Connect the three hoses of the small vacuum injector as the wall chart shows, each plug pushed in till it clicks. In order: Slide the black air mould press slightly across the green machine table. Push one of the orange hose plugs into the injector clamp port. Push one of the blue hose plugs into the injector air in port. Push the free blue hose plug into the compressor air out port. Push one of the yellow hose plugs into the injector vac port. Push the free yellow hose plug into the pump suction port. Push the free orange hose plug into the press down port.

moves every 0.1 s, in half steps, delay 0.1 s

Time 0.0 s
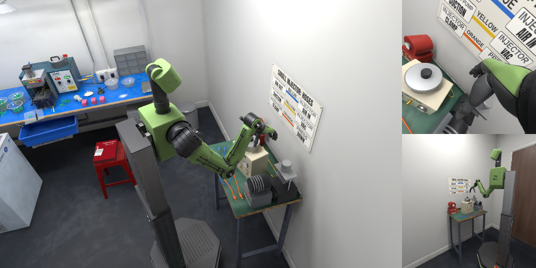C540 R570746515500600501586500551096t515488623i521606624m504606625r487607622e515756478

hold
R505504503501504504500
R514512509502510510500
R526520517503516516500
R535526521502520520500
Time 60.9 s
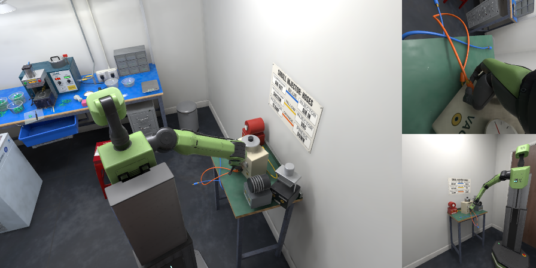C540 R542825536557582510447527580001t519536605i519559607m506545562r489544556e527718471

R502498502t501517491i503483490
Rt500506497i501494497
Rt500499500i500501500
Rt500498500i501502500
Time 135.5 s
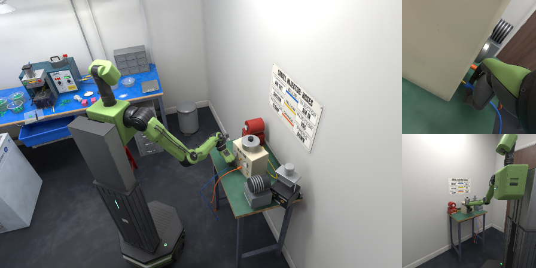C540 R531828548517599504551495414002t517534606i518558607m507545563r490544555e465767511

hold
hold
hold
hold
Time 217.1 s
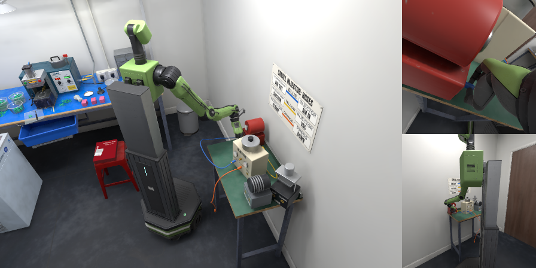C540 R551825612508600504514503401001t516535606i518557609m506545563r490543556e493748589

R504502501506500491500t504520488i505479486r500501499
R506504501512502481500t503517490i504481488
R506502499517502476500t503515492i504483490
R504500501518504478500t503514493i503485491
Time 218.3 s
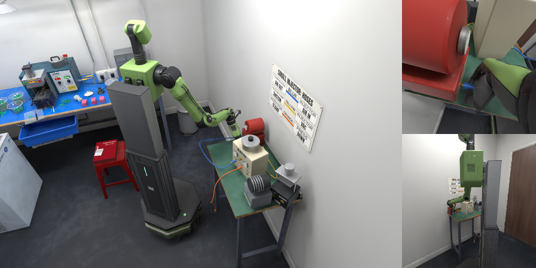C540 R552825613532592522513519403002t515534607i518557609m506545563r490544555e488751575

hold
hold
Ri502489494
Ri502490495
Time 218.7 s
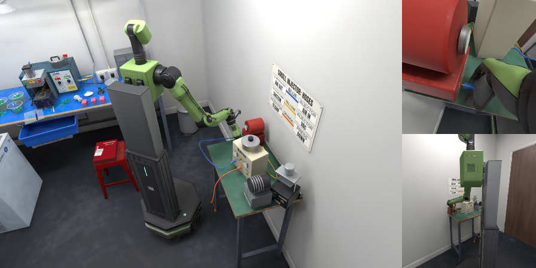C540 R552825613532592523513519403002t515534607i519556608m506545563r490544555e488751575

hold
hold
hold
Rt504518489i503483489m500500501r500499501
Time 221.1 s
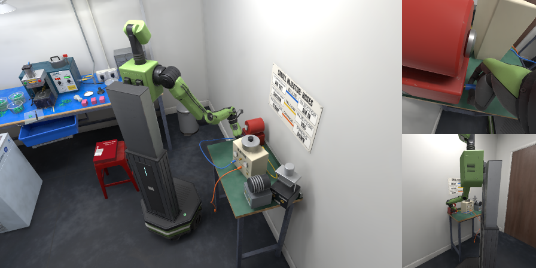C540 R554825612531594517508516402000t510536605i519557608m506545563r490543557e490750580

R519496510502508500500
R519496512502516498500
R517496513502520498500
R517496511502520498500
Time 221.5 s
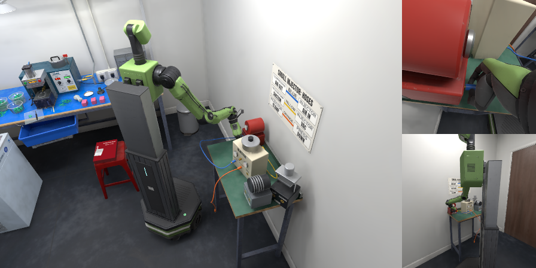C540 R554825613533593515500516401000t510536605i519557608m506545563r490543557e491750582

R517496511
R516496509502504500500
R516496509
hold
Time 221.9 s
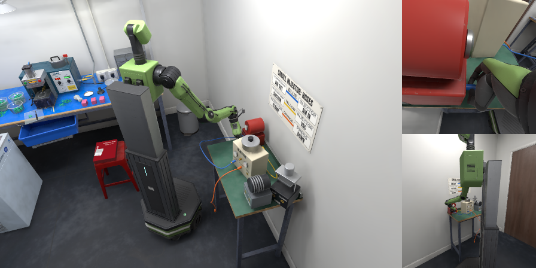C540 R554825613534593512493515401000t510536605i519557608m506545563r490543557e492750585

hold
R518496508500498500500
hold
hold
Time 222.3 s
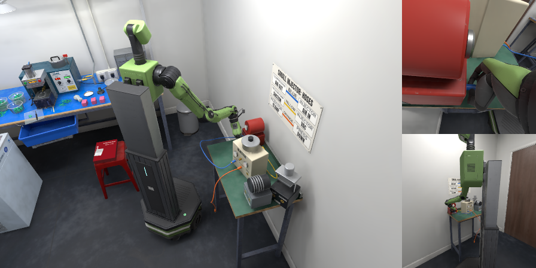C540 R554825613533593512494515401000t510536605i519557608m506545563r490543557e492749585

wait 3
R512496508
R509496506
R505496505t511525482i506474480r500500499
R503496503
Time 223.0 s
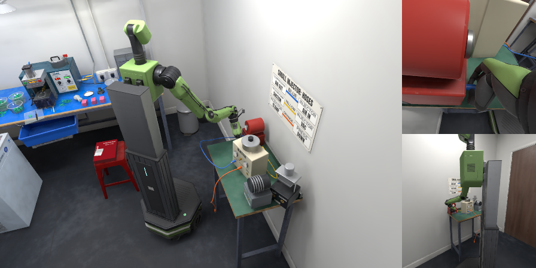C540 R554825613534593512494515401000t510536606i519557608m506545563r490543557e492750585

R503496503t510518489i504481487m500499503r500499501
Rt508505497i501497496m500499506r500498506
Rt506493500i499508499m500498508r500499507
Rt506491501i499510499m500499508r500499506
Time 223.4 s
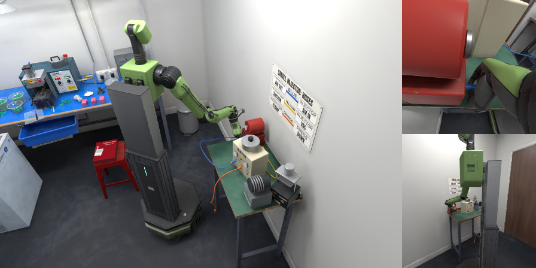C540 R554825613534593512494515401000t511535606i518557609m506544566r490542559e491750584

Rt505491501i499509499m500500506r500499506
Rt502496500i499504500r500499503
Rt502498500
R498500502500498500500i500499500
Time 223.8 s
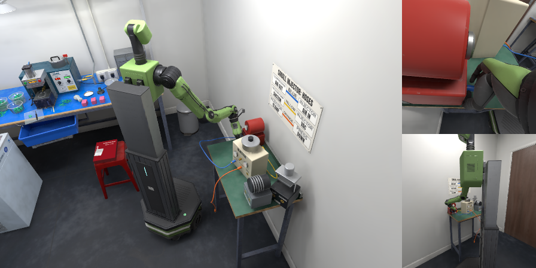C540 R555824613534593512494515401014t517527606i517568607m506543574r490540566e491750585

R494502499500488502500i500499500
R487506497502478502500
R480506494502474502500t500501500
R478504492502472502500t499501500
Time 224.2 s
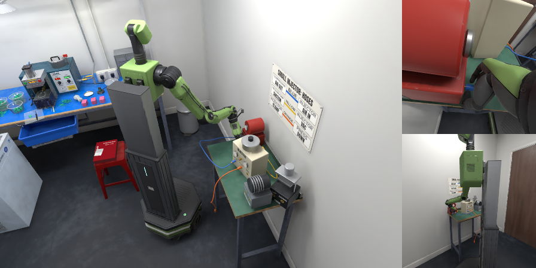C540 R553825613532593516502516401014t518526606i517567607m506543574r490540566e490750581

R476504495504472501500
R477502497504474501500
R485500499502484500500
R496500501500494500500
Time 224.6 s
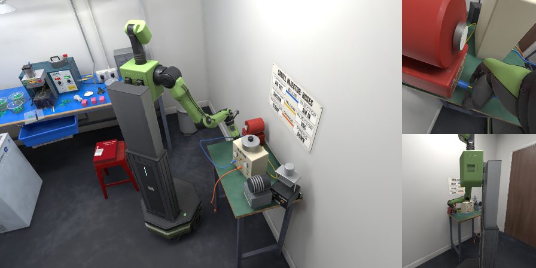C540 R548826612528593524522518404013t517527606i517567607m506543574r490540566e486752571

hold
R500502502500500500500
R498500500
hold
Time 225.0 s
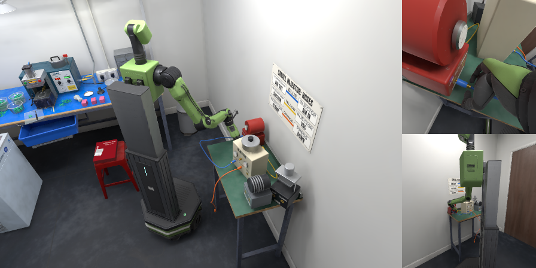C540 R548826612527593525525518405013t517527606i517567607m506543574r490540566e486752570

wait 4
R500500500
hold
hold
hold
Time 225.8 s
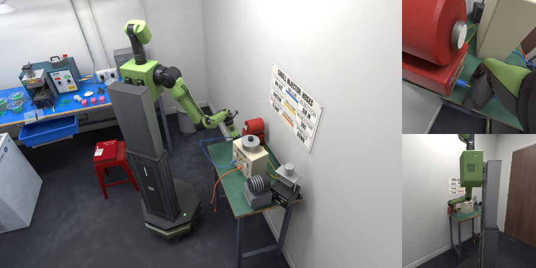C540 R548826612527593525524518405013t517527606i517567607m506543574r490540566e486752570

hold
R502500502t500504500i500496500
Rt500505500
Ri500495500
Ri500495500
Rt500502500i500495500
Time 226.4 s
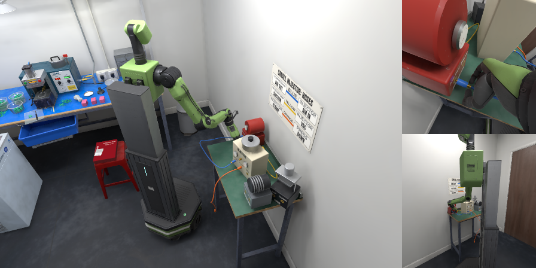C540 R548826612527593525524518405007t517531607i518563608m507543574r490540566e486752570

Ri500495500
Rt500503500i500495500
Rt500503500i500495500
Rt500503500i501495500
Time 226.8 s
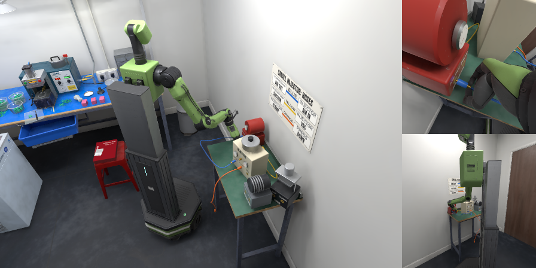C540 R548826612527593525524518405002t517534607i518557608m507543574r490540566e486752570

Rt500503500i500501500
Rt500499499i500499499
Rt501508495i502490494m500500498r500500498
Rt501510494i502487493m500500497r500500497
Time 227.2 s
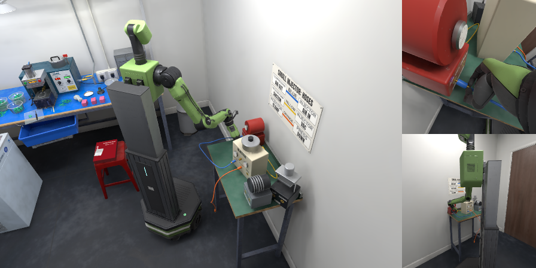C540 R548826612527593525524518405000t517536607i519556608m507543574r490540566e486752570

Rm500500497r500500497
Rt501510495m500500497r500500497
R505498503t501511494i500487491m500500497r500500497
R507496505t501512494i500486491m500500497
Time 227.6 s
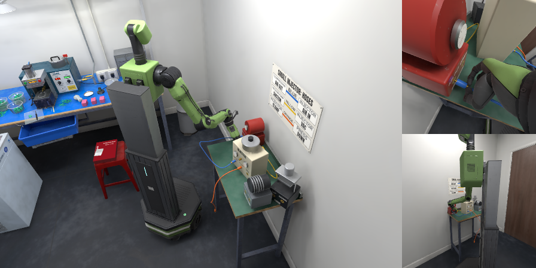C540 R548826612527593525524518405000t518537606i522555609m507543571r490540563e486752570

R511494506t501513493i501485490r500501498
R513494505
Rt502514492i503485490m500501499r500501499
hold
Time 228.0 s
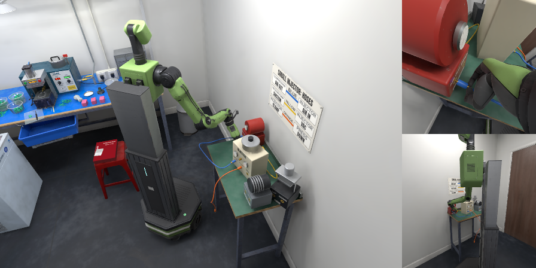C540 R548825612527593524524518405000t516537606i519554609m507543568r490541560e486751571

R511496506500500500500t503515491i504484489m500500498r500501499
hold
Rt503516491i504482488m500500499r500500499
Rt503517490i504482487
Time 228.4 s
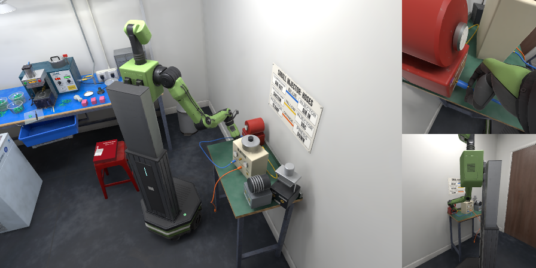C540 R548825612527593524524517404000t516537606i519554609m507544566r490542559e486751571

hold
Rt504518489i505481486m500500499r500500499
hold
Rt504519488i505480485
R509494504
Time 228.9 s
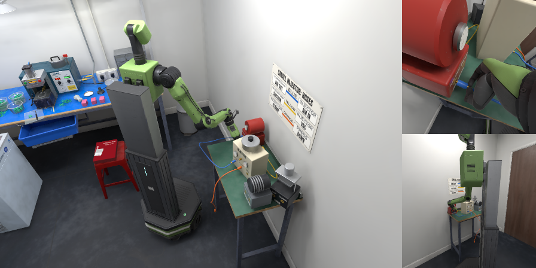C540 R548825612527593524524517404000t516537606i519554609m507544565r490542558e486751571

R507490503500498498500t504520487i505479484m500501499r500501499
Rt504521486i505478483
hold
R511494506t505522485i506477482
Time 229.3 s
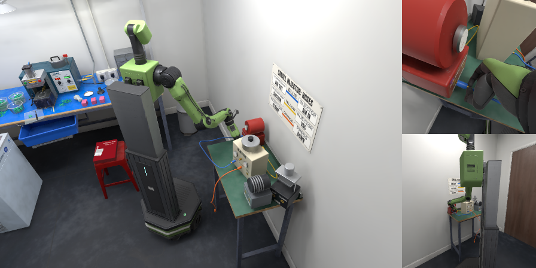C540 R548825612527593523524517404000t516537606i519554609m507545564r490543557e486751570

R516492507
R518492508t505523483i506476480m500500499r500500499
R520494508500500498500
R518494508
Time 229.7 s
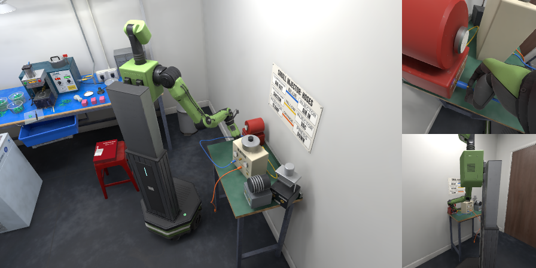C540 R549824612527594523524516404000t516537606i519554610m507545564r490543556e487751571

R517492511
R517494511
R517496511
R512498508502498500500
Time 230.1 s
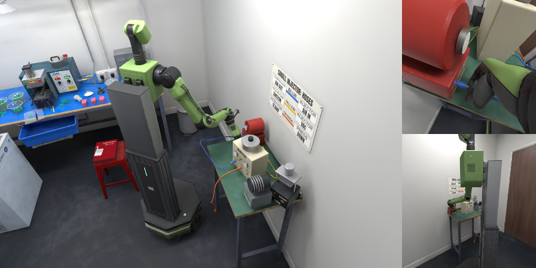C540 R550824612527594522524516404000t516537607i519554610m507545563r490543556e487751571

R509498506
R509496506
R509494506
hold
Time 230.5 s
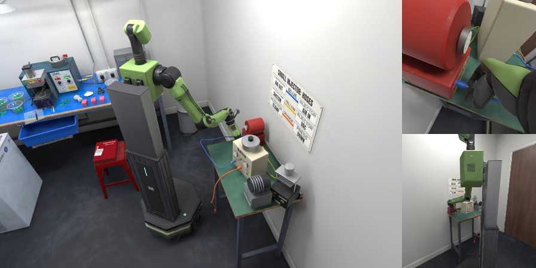C540 R550824612527594523524516404000t516537607i519554610m507545563r490543556e487751572

hold
R509494506502500498500
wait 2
R508498507
R505500505
R501502506502498500500
R499504504
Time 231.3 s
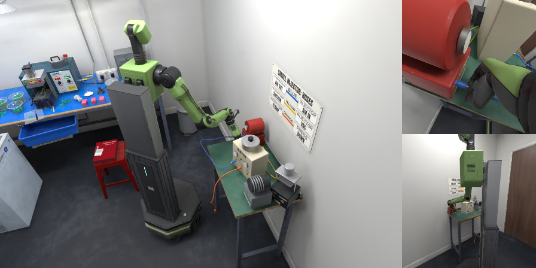C540 R550824612527593523524517404000t516537607i519554610m507545563r490543556e487751572

R497504503502500500500
R495504503
hold
hold
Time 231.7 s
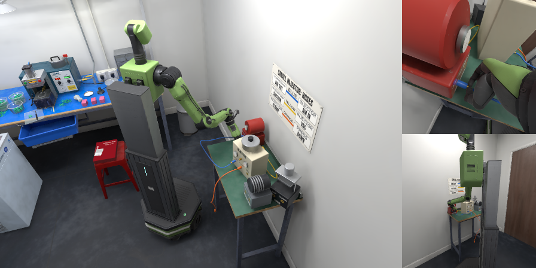C540 R550825612527593524524518405000t517538606i519554610m507545563r490543556e487751571

R496500501
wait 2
R498500500
Rt504524483
R500500502t503517489i504483486m500499502r500499502
Rt502502497i501500495m500500506r500498506
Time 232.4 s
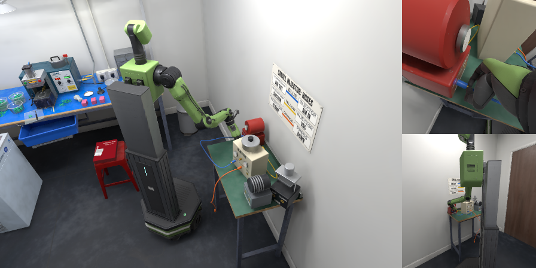C540 R550825612527593524524518405000t517538606i519554610m507545563r490543556e487751571

Rt501490500i499512498m499499509r500498506
Rt500488501i498514499r500499506
Rt499488502i498513501m500499504r500499505
Rt499495500i499504500m500500502
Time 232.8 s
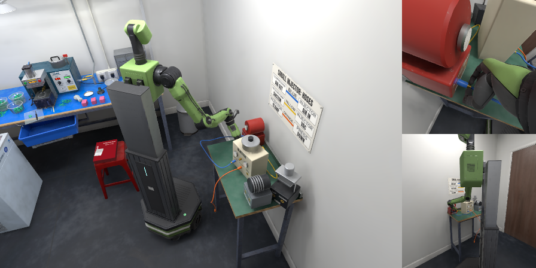C540 R550825613527593524524518405008t518530606i518564607m506544572r490541562e487751572

Rt500499500m500500502r500500502
R498498498t500501500
R497486497498500498500i500499500
R499472494496500499500
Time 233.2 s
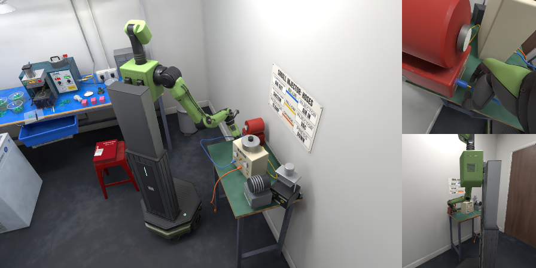C540 R550825613527593524524518405015t517526607i517568607m506543574r490540566e487751571

R497466495494500499500
R495468495494500499500
R497480497
hold
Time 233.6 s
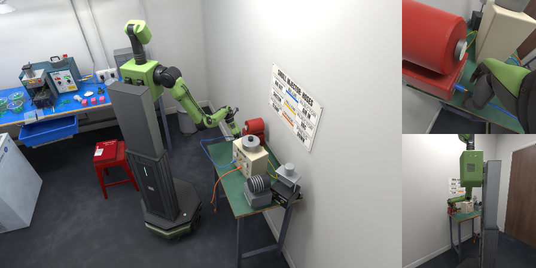C540 R549819611528594520524514404014t517526607i517568607m506543574r490540566e488750569

hold
hold
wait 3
R500490492494494501500t500497500i500503500
R503482483487488505500
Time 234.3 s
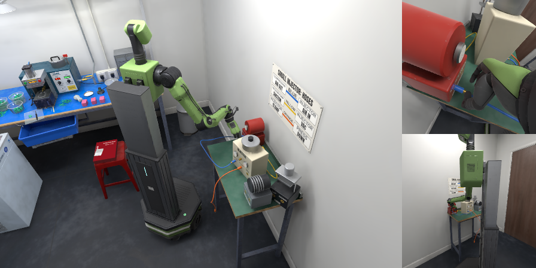C540 R549818611528594520524513404014t517526607i517568607m506543574r490540566e488750568

R503472475481482508500
R504464471475478509500
R506460468474474512500
R506462468474474512500
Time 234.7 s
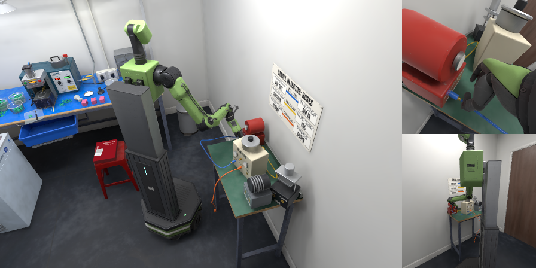C540 R549812606522597510536502407019t517523607i517571608m506543574r490540566e490748565

R506462468474474512500
R508462470474474512500
R511464473476472511500
R513464477476472511500
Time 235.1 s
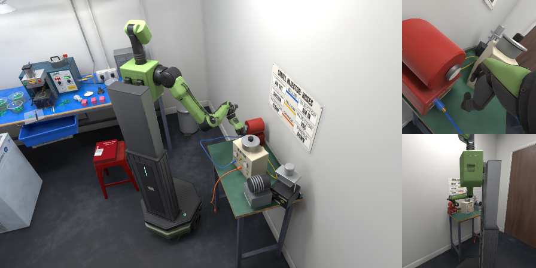C540 R550804598513599495554489417019t517523607i517571608m506543574r490540566e494744560

R513468477476472511500
R515470476476472511500
R520476477478472511500
R523480481478472513500
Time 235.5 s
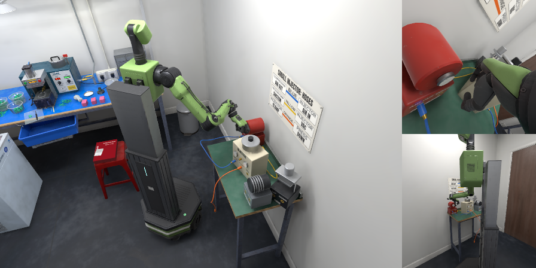C540 R553797593507598479571481433019t517523607i517571608m506543574r490540566e498739555

R525482484480470512500
R528482488482468510500
R530488488482468510500
R532492485482468510500
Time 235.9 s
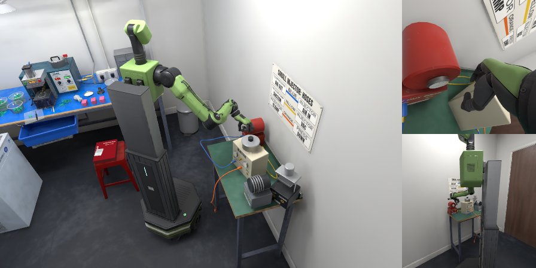C540 R559793589505594466586479454019t517523607i517571608m506543574r490540566e501734552

R533500483482468510500
R537504480482468510500
R539506480482468510500
R539508482484468510500
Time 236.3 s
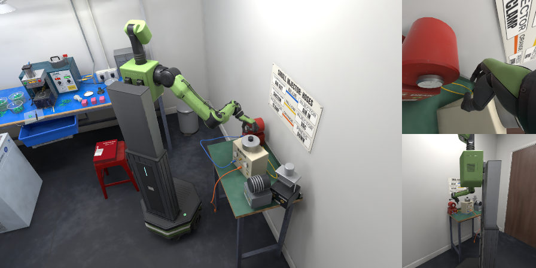C540 R566793585507589454596481478019t517523607i517571608m506543574r490540566e504730550

R539512482484466510500
R539514480484466510500
R538514478486466509500
R538516478486466509500
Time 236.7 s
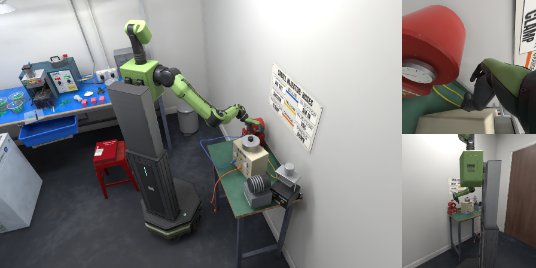C540 R575795580513583446599488505019t517523607i517571608m506543574r490540566e505727548

R536516478485466507500
R536518478487466507500
R536518478487464507500
R532516479489466506500
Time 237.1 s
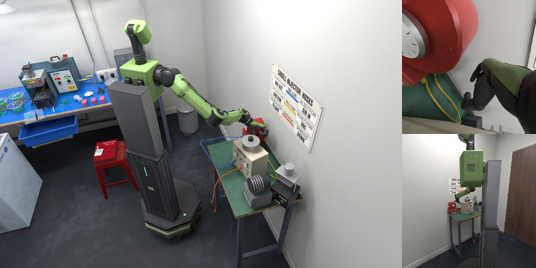C540 R583798575522578441595496531019t517523607i517571608m506543574r490540566e506725547

R525512482491474504500
R516506486495482503500
R507502494498490500500
hold
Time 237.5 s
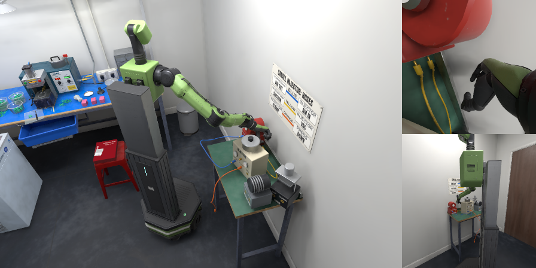C540 R589801571531575441587502549019t517523607i517571608m506543574r490540566e507724546

R500498500
hold
hold
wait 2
R495506507506506501500
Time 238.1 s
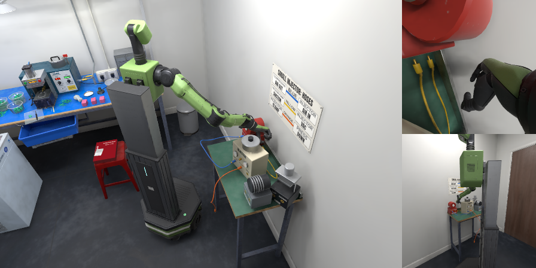C540 R590801571532574442586502550019t517523607i517571608m506543574r490540566e507723545

R490514512512514499500
R485520517520520500500
R484524522524524499500
R483528524527524500500
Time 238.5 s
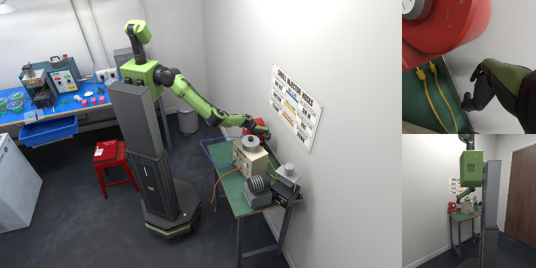C540 R588804573527579446590498543019t517523607i517571608m506543574r490540566e506726547

R481530525527524500500
R480532523527524500500
R481534518527524500500
R484534514525524501500
